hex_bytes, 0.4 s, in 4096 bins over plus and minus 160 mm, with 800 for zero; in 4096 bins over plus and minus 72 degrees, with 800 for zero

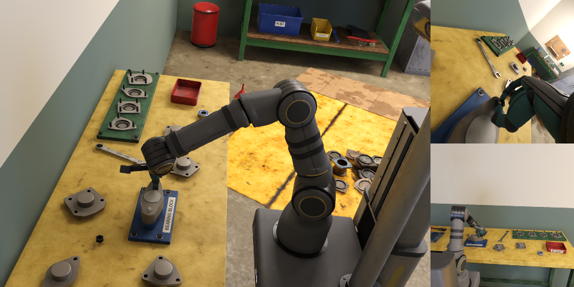R -74 766 867, 0 100 3, 2 -3 100, 5, tips 14 26 90, 16 51 92, 6 36 55. Base. Camera 836, 6 58 81, 99 -11 0

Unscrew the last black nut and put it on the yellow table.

80480E80A80282537FFFF8008008008008008008008077F3800800800
